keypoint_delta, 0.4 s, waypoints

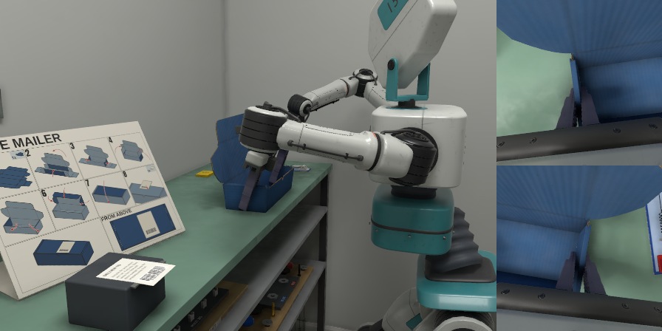R 84 357 1508, -31 95 9, 30 1 95, 16. L -12 370 1248, -31 94 11, 33 0 94, 9. Base. Camera 1249, 0 20 98, 100 1 0

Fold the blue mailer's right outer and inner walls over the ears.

R501498504501500509496499494 L500502500509500525492500478 B500500500
